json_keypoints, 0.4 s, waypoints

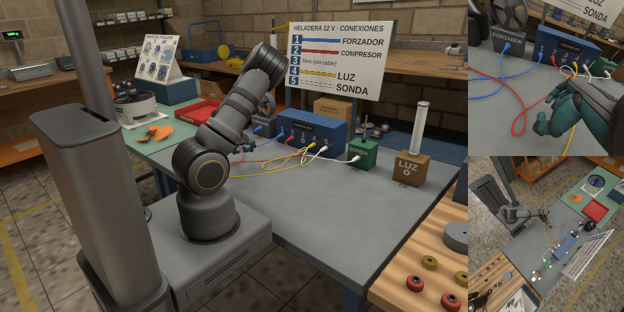R 420 268 55, 10 41 -91, 91 -41 -8, 12, tips 14 22 91, 14 57 91, 5 36 62. Base. Camera -261 -505 573, 57 69 -46, 74 -67 -9
{"arm": {"points": [407.5, 219.3, 163.9, 405.5, 274.8, 56.3, 434.7, 261.7, 53.8], "thumb": [14.1, 21.7, 90.6], "index": [14.3, 56.5, 91.4], "middle": [5.2, 36.2, 62.0]}, "base": [0.0, 0.0, 0.000]}

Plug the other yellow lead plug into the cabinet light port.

{"arm": {"points": [329.6, 289.3, 145.7, 307.3, 335.2, 35.9, 339.1, 338.3, 35.4], "thumb": [14.1, 21.1, 90.5], "index": [14.3, 57.1, 91.6], "middle": [5.2, 36.2, 62.1]}, "base": [-0.1, 0.0, 0.000]}
